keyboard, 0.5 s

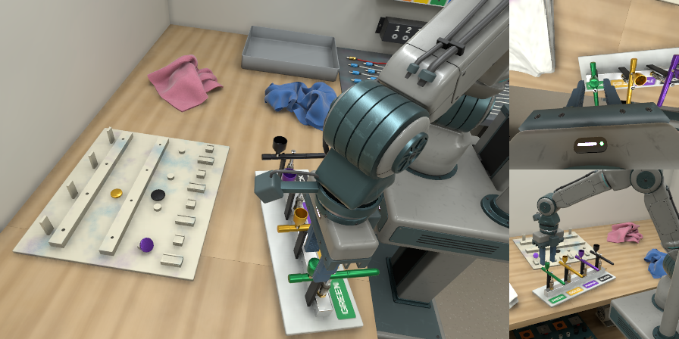R 123 391 232, 0 100 0, -13 0 99, 35. Base. Camera 1341, 7 70 71, 100 -9 0

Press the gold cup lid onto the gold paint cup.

> a70 r10 w41 e3
